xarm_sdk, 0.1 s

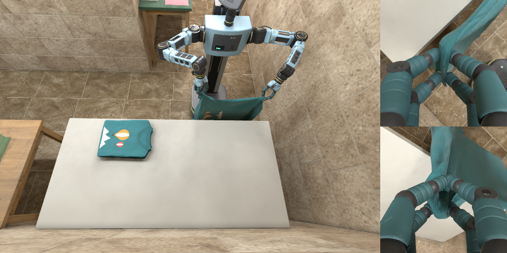R 504 -184 255, 19 13 -97, -57 82 0, 0, tips 19 0 130, 19 7 133, -19 4 132, -19 -14 132. L 489 276 178, 40 -41 -82, -71 -70 0, 0, tips 19 5 132, 19 -9 132, -19 -8 133, -19 8 133. Base. Camera 1185 -296 1226, -40 3 -91, 1 100 3
right.set_servo_cartesian([504.3, -184.2, 255.4, 179.7, 13.3, -145.5])
right.set_gripper_position(0)
right.move_thumb(18.6, -0.4, 129.9)
right.move_index(18.6, 7.4, 132.6)
right.move_middle(-18.6, 3.8, 131.9)
right.move_ring(-18.6, -13.8, 131.7)
left.set_servo_cartesian([489.5, 275.9, 178.0, 179.7, -35.0, -45.4])
left.set_gripper_position(0)
left.move_thumb(18.8, 5.4, 132.0)
left.move_index(18.6, -9.2, 132.2)
left.move_middle(-18.6, -8.3, 132.9)
left.move_ring(-18.6, 7.7, 133.0)
base.move(0.0, 0.0, 0.0)

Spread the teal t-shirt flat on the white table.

right.set_servo_cartesian([531.9, -184.1, 230.1, 180.0, 16.3, -145.4])
right.move_thumb(18.6, 35.8, 95.6)
right.move_index(18.6, -43.0, 71.5)
right.move_middle(-18.6, -45.5, 69.4)
right.move_ring(-18.6, 38.6, 75.9)
left.set_servo_cartesian([506.5, 276.4, 161.4, 180.2, -35.1, -45.5])
left.move_thumb(18.6, -35.4, 95.2)
left.move_index(18.6, 42.4, 71.5)
left.move_middle(-18.6, 42.5, 71.0)
left.move_ring(-18.6, -43.1, 71.1)
